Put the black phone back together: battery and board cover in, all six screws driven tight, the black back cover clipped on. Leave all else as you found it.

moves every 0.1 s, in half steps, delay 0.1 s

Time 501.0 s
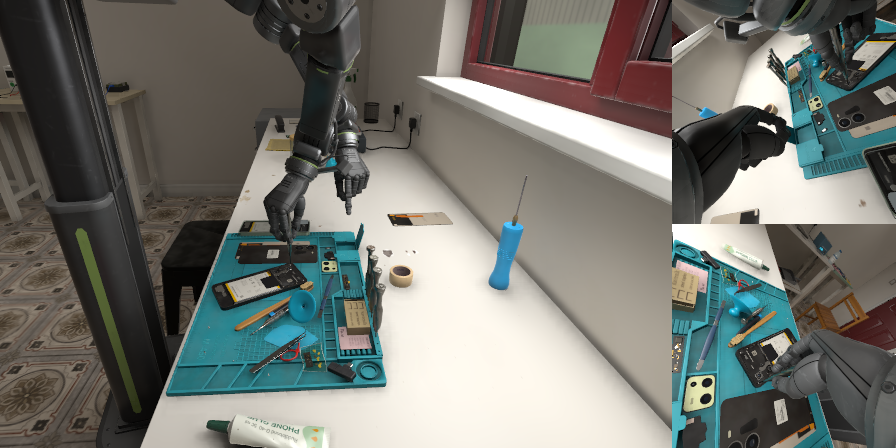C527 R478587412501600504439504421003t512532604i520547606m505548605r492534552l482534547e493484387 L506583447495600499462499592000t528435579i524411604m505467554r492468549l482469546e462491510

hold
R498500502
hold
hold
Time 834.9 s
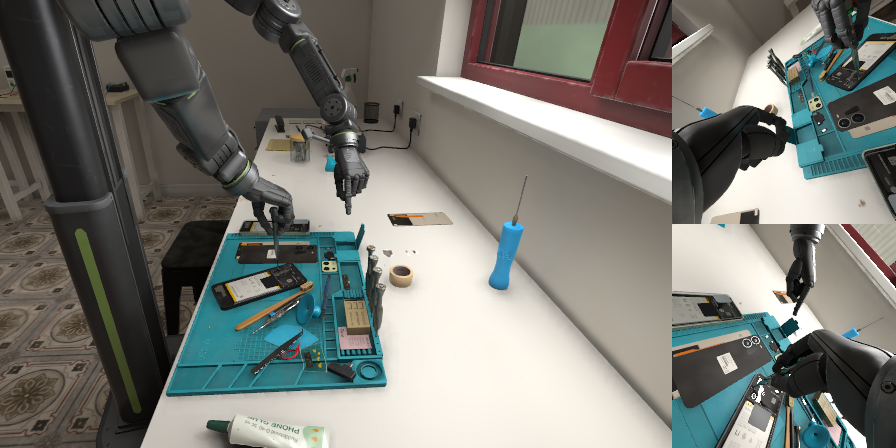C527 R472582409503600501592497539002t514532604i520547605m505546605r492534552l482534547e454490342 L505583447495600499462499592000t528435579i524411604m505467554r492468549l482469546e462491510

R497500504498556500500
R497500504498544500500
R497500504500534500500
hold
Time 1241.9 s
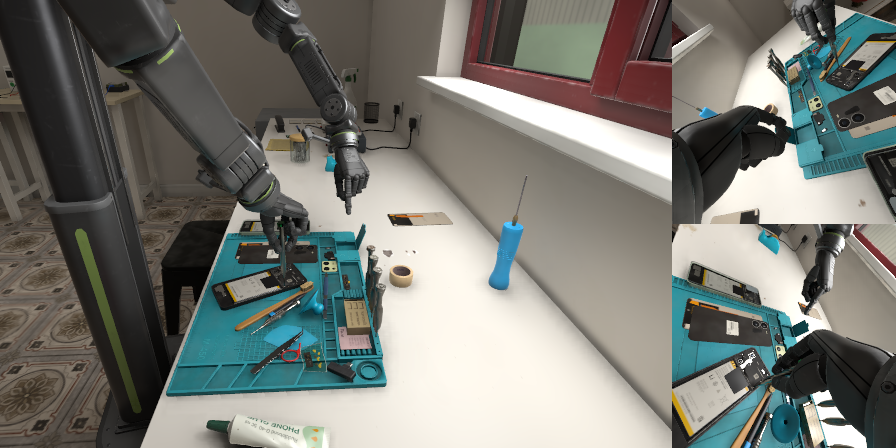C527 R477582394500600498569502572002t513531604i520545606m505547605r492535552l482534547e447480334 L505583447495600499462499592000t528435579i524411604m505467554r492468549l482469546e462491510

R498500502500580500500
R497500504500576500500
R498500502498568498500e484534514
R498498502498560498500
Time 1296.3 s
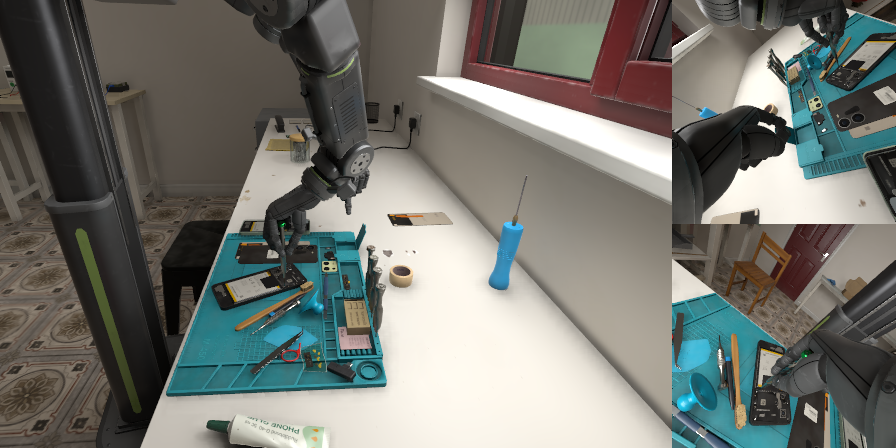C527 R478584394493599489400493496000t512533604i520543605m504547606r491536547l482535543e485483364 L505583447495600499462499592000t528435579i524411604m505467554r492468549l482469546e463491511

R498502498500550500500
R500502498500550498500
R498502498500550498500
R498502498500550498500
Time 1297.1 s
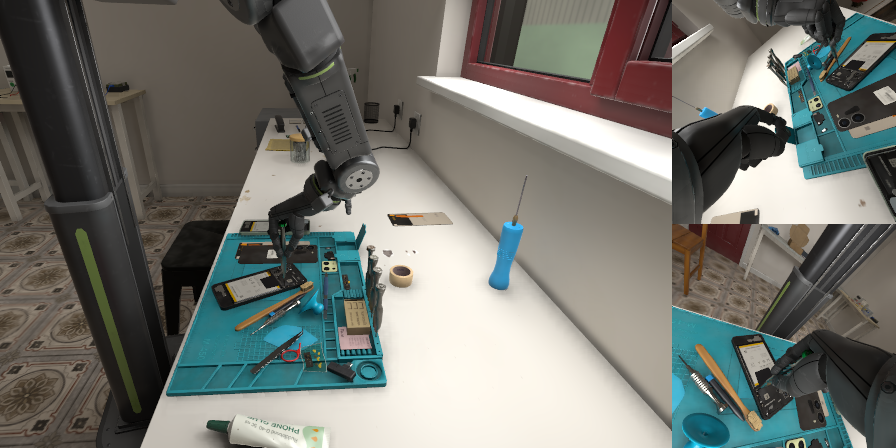C527 R478584393489599494413493549000t513533604i520543605m504547605r491536547l482535543e478482355 L505583447495600499462499592000t528435579i524411604m505467554r492468549l482469546e462491511

R496502499500550500500
R496500497500548500500
R496500497500548500500
R496500497500546500500
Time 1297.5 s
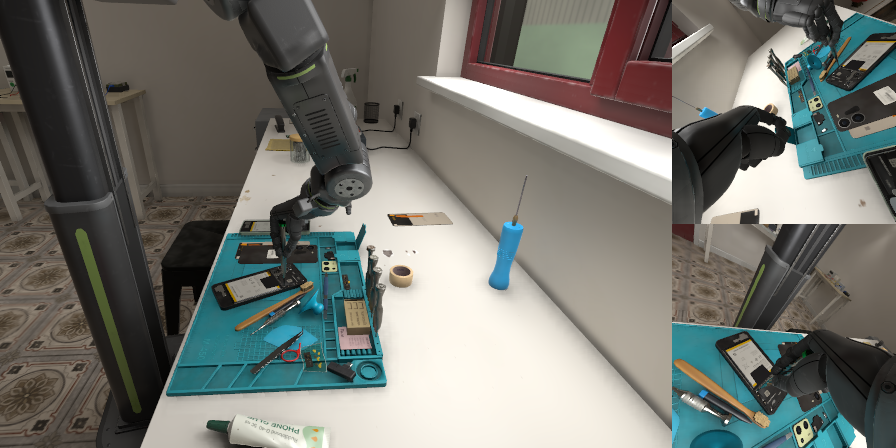C527 R478584393487599497429493570000t513533604i520543605m504547605r491536547l482535543e474481350 L505583447495600499462499592000t528435579i524411604m505467554r492468549l482469546e462491511

R496500497500546500500t500507498i499498499
R496500499500544498500
R498500500500542498500
R496500499500542500500
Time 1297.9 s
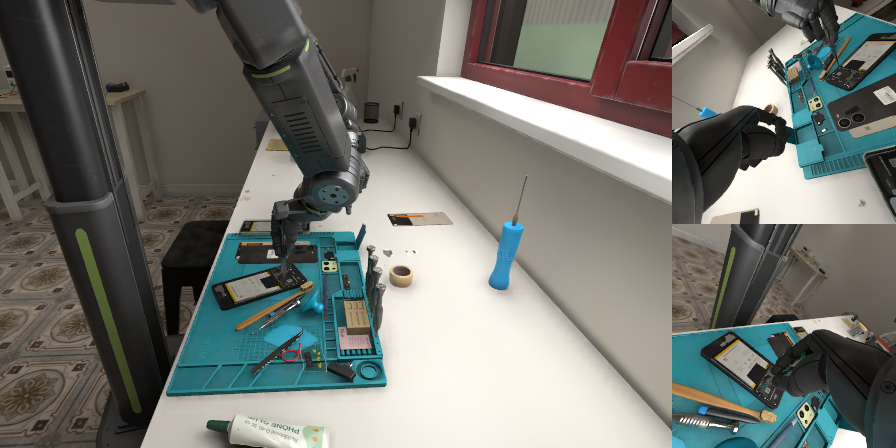C527 R478584393487599501449493586000t512533604i520543605m504548605r491536547l482535543e470480346 L505583447495600499462499592000t528435579i524411604m505467554r492468549l482469546e462491511

R498500500500540500500
R496502499500540500500
R496500499500538500500
R496500499500534500500
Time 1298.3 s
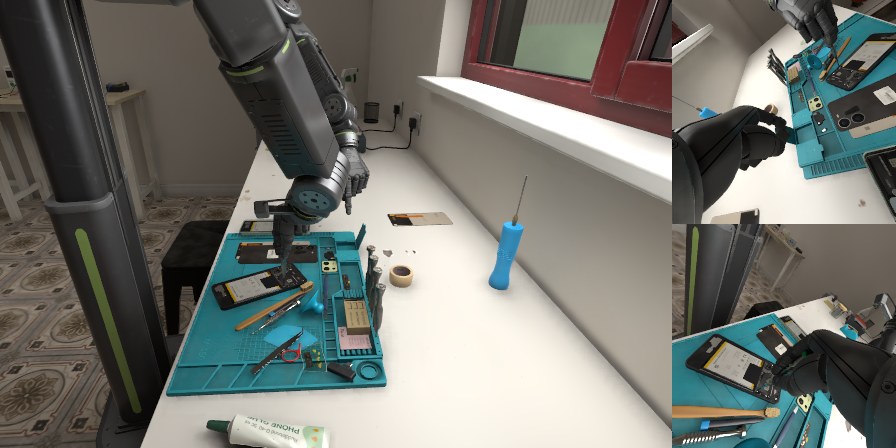C527 R478584393487599503469493595000t512533604i520543605m504548605r491536547l482535543e467479343 L505583447495600499462499592000t528435579i524411604m505467554r492468549l482469546e462491511

R496500499500528500500
hold
hold
hold
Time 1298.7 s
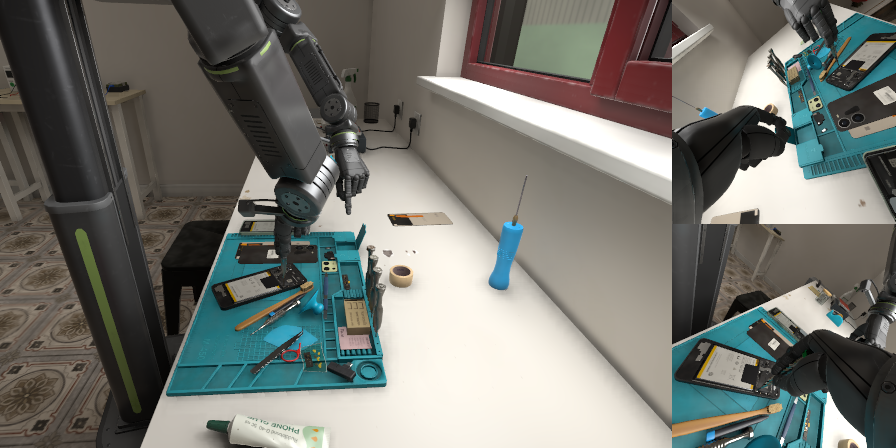C527 R478584393488599505483493598000t512533604i520543605m504548605r491536547l482535543e464479341 L505583447495600499462499592000t528435579i524411604m505467554r492468549l482469546e462491511

hold
hold
R498498502
R498494502t500506498m500494497
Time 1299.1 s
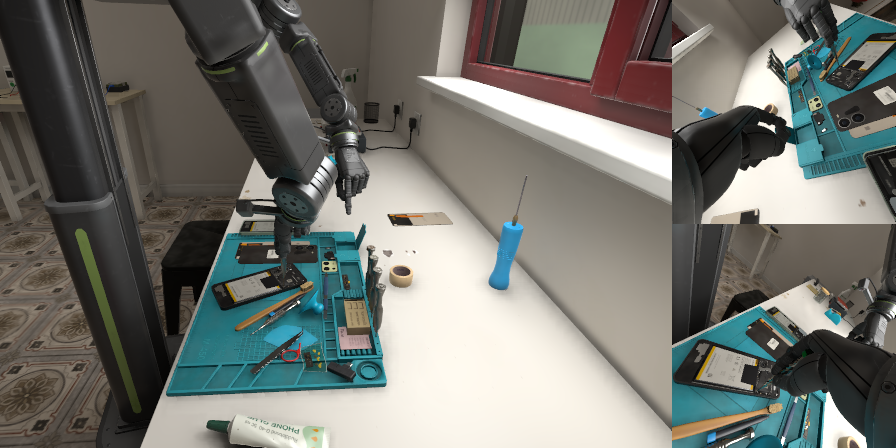C527 R478584393488599505484493598000t512533604i520543605m504548605r491536547l482535543e464479341 L505583447495600499462499592000t528435579i524411604m505467554r492468549l482469546e462491511

R498486502
R498480502500498500500
R498482502500484500500
R496490501500466500500
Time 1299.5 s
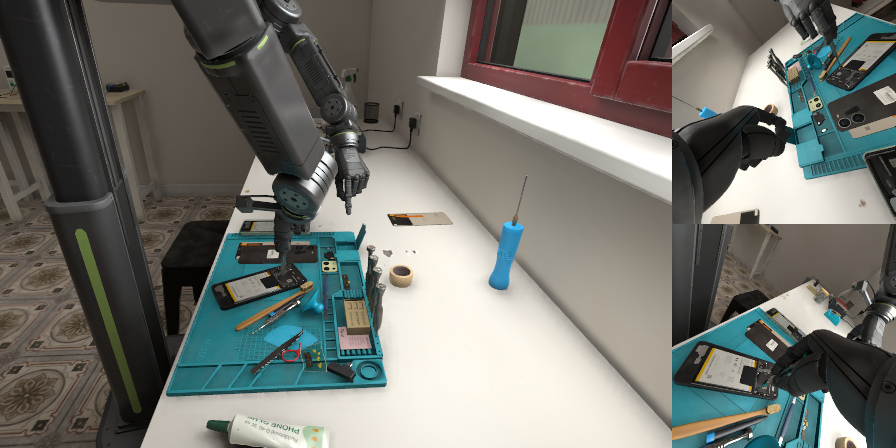C527 R478582393488599505482493598000t512533604i520543605m504548605r491536547l482535543e464477340 L505583447495600499462499592000t528435579i524411604m505467554r492468549l482469546e462491511

R498496502500448500500e534502526
R500498502500436500500
R502498502500422500500
R502498502498410500500
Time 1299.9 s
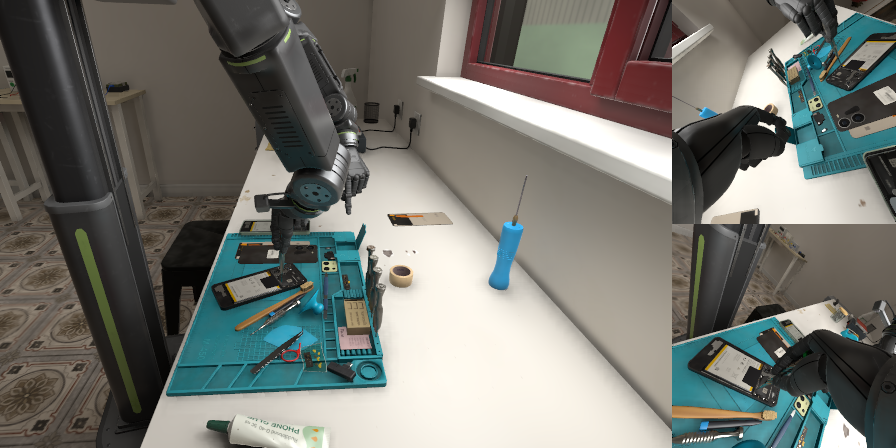C527 R478582393487599502452492587000t512533604i520543605m504548605r491536547l482535543e470478345 L506583447495600499462499592000t528435579i524411604m505467554r492468549l482469546e462491511

R501498504498396500500
R499498506498384500500
R499498506500374500500
R499498506500368500500
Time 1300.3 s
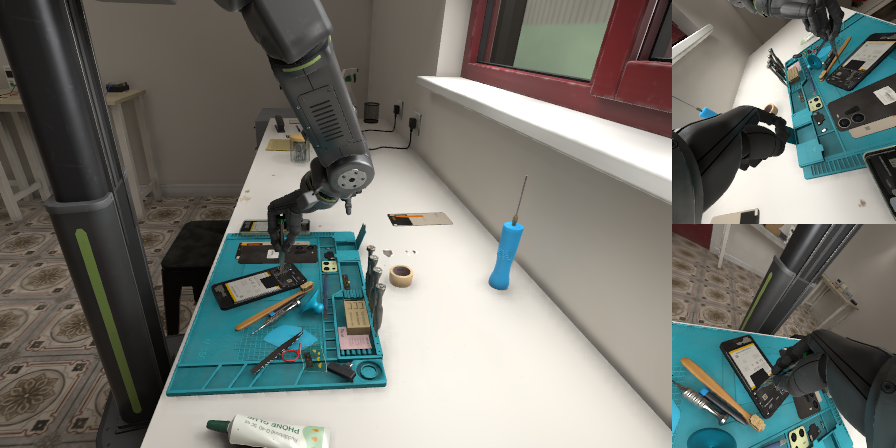C527 R478582393489599494410493544000t512533604i520543605m504548605r491536547l482535543e479480354 L506583447495600499462499592000t528435579i524411604m505467554r492468549l482469546e462491511

R499498506498368500500
R499498506498372500500e550506581
R499500506498380498500
R497500506498390500500m501493496
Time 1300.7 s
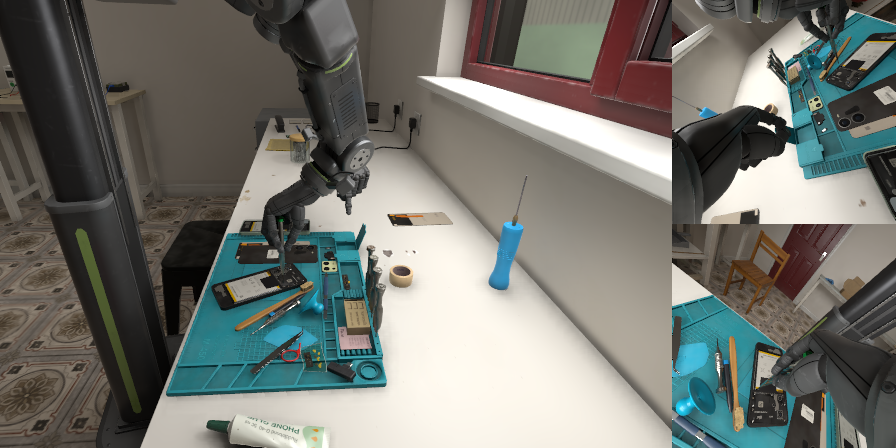C527 R478582394496599488403493475000t512533604i520543605m504548605r491536547l482535543e487482366 L506583447495600499462499592000t528435579i524411604m505467554r492468549l482469546e462491511

R495498505500402500500
R495498505500414500500
R495498503500428500500i499499499m499494497
R495500503500440500500
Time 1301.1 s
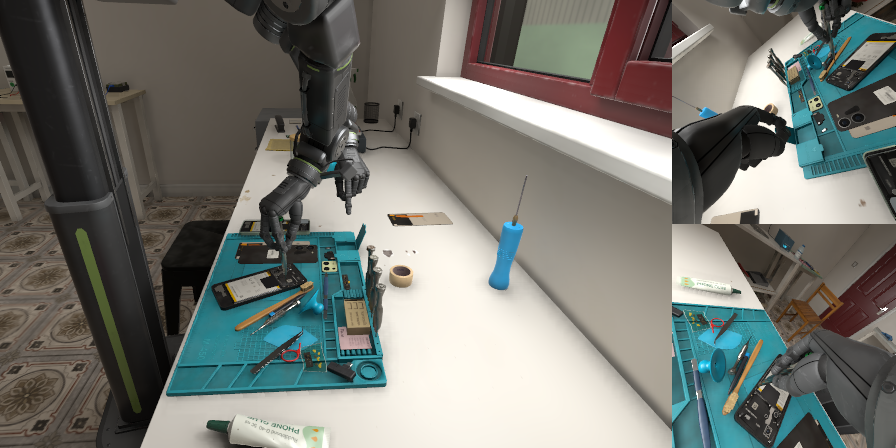C527 R478582394502599488428493431000t512533604i520543605m505548605r491536547l482535543e490482374 L506583447495600499462499592000t528435579i524411604m505467554r492468549l482469546e462491510

R495498503500460500500
Rm500492497
hold
R498500500498498500500
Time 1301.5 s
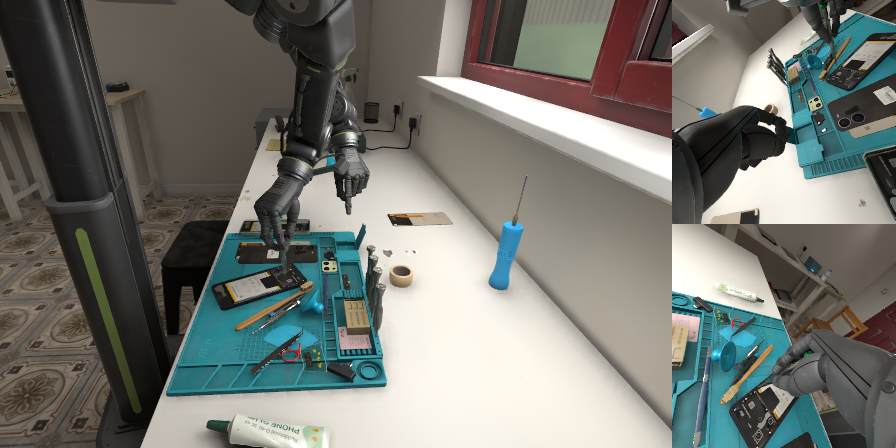C527 R478582394504599489441493419000t512533604i520544605m504547605r491536547l482535543e491482376 L506583447495600499462499592000t528435579i524411604m505467554r492468549l482469546e462491510

Rt500506498i500498500m500494497
hold
R498498502
Rm500493496
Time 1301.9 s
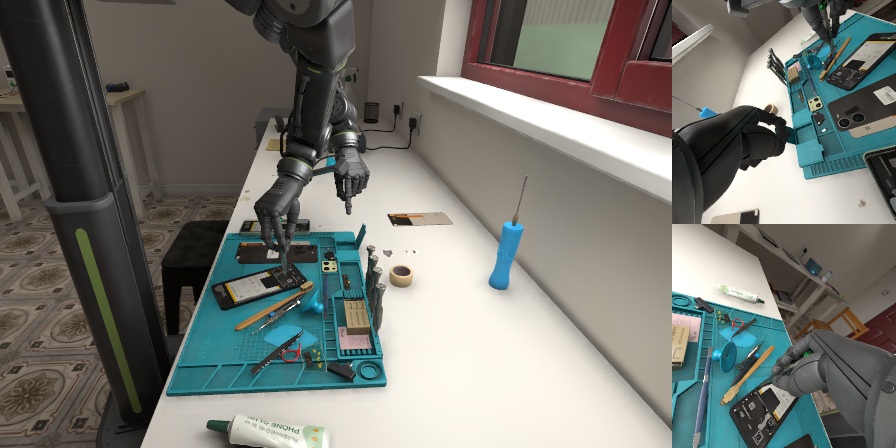C527 R478582394504599488442492419000t512533604i520544605m504547605r491536547l482535543e491482376 L506583447495600499462499592000t528435579i524411604m505467554r492468549l482469546e462491510

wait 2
R498500500503500505500
R500502500505500509500
R500504500506500513500
R500504500504500513500
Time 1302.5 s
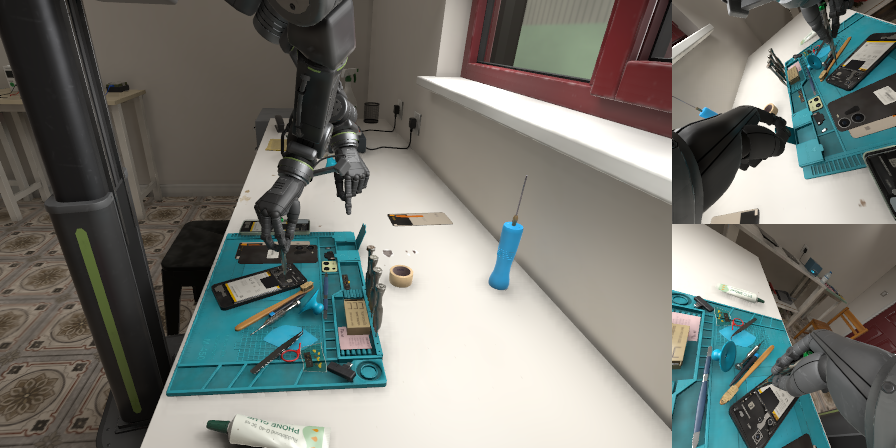C527 R478582394501599489442492419000t512533604i520544605m504547605r491536547l482535543e491482376 L506583447495600499462499592000t528435579i524411604m505467554r492468549l482469546e462491510

hold
R498502502501500504500
R498500502
hold
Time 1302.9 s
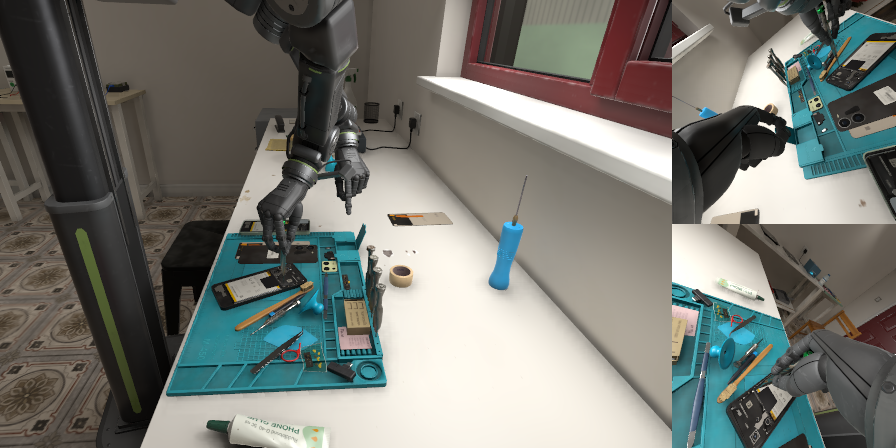C527 R478583394496600491442491419000t512533604i520544605m504547605r491536547l482535543e491483376 L506583447495600499462499592000t528435579i524411604m505467554r492468549l482469546e462491510

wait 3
R500500500
R500502500
R500504500
R500506502
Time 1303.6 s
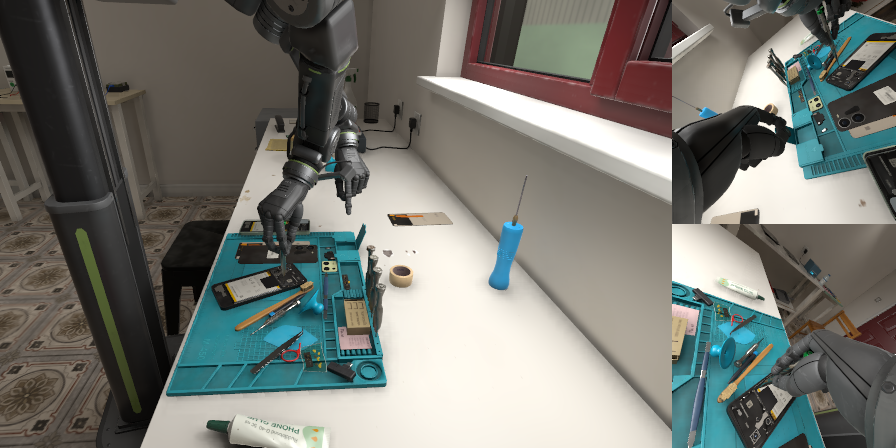C527 R478583394496600491442491419000t512533604i520544605m504547605r491536547l482535543e491483376 L506583447495600499462499592000t528435579i524411604m505467554r492468549l482469546e462491510

hold
R498502502
hold
hold
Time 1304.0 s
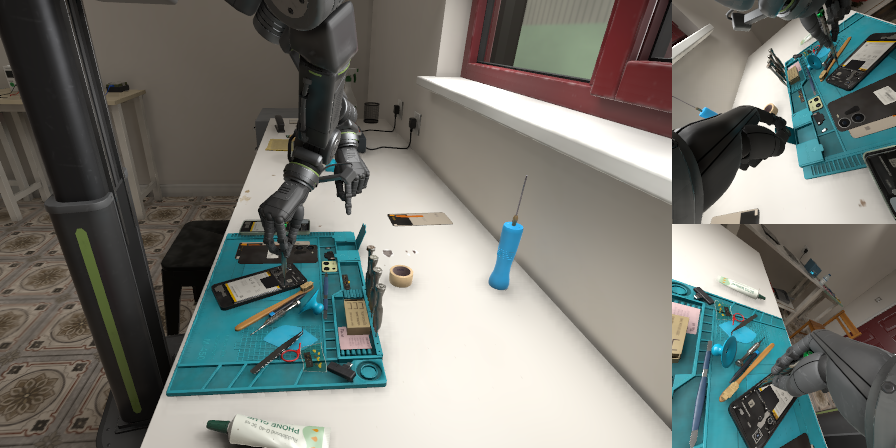C527 R478584394496600491442491419000t512533604i520544605m504547605r491536547l482535543e491483376 L506583447495600499462499592000t528435579i524411604m505467554r492468549l482469546e462491510

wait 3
R498502500
R498504500
R498506502
R498506502
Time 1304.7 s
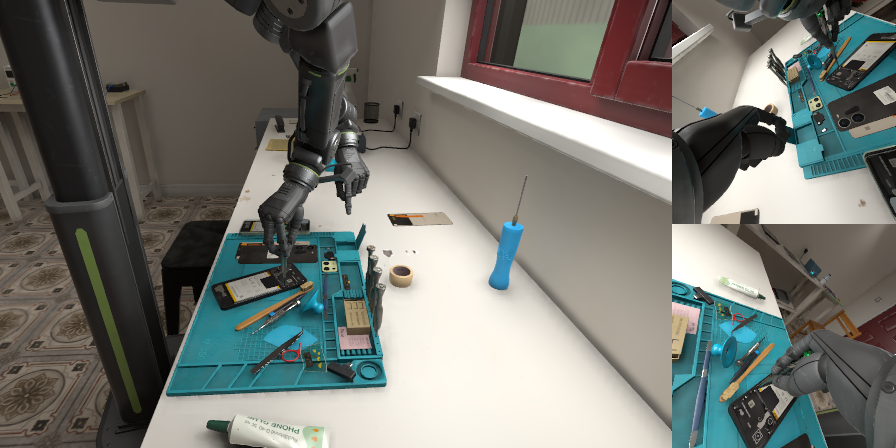C527 R478584394496600491442491419000t512533604i520544605m504547605r491536547l482535543e491483376 L505583447495600499462499592000t528435579i524411604m505467554r492468549l482469546e462491510

R498506502500506500500
R498506500500514500500
R498506500500526500500
R498504498500534500500
